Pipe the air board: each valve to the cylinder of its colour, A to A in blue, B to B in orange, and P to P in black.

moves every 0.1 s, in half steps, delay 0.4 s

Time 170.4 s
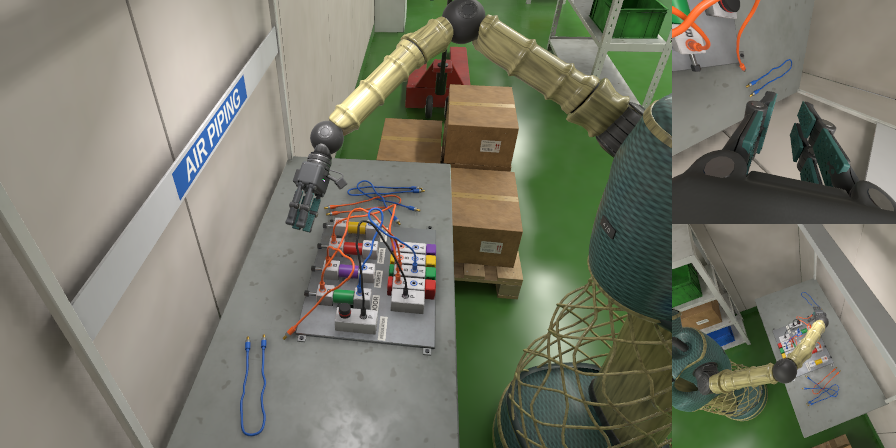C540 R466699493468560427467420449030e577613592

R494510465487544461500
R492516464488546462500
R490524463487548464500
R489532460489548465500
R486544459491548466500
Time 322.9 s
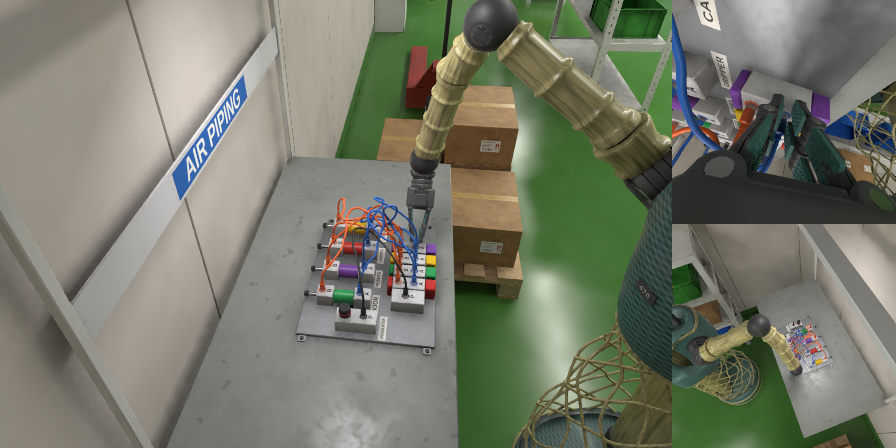C540 R548753538488581443599504485013e577595532

R500494500499500502500
hold
hold
R500494500499502502531
hold
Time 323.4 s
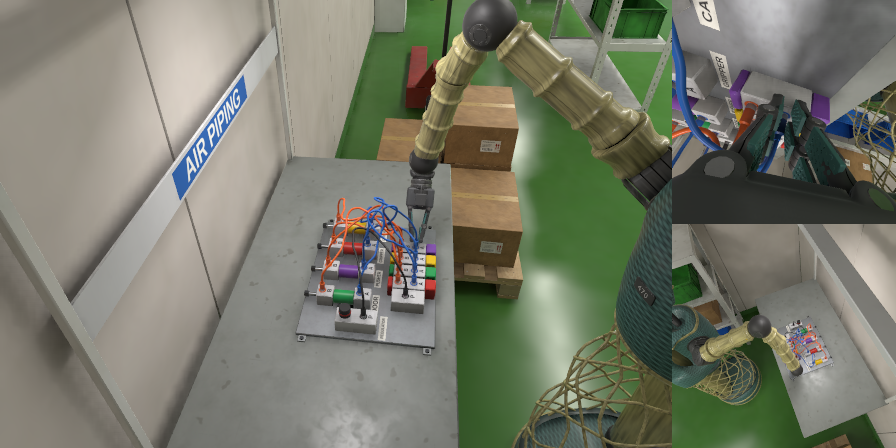C540 R548753538489581442599504485013e578595533

hold
hold
R501496503
R501474514
R506446528502500496486
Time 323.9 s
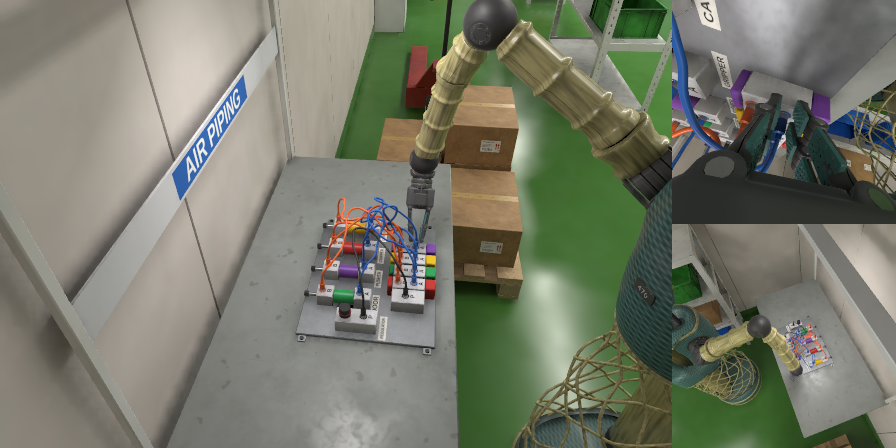C540 R548752538488581442599504485039e579595533

R510418541510498494500e521448448
R510398549516498491500e523436422
R509386552524498490500e525434398
R507386551530500491500e524438386
R506396544531500496500e527446394
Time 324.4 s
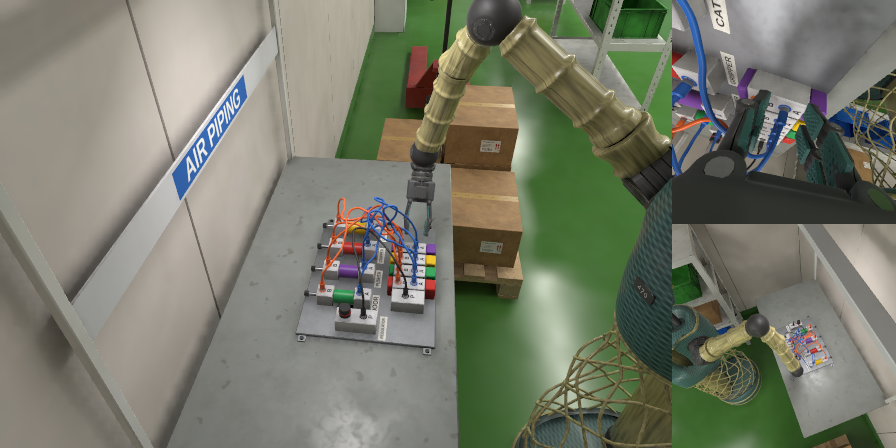C540 R548747542488581442599503484042e581591531

R505414537529500502500e529456416
R504452522518500500500e517478450
R501484507
hold
hold
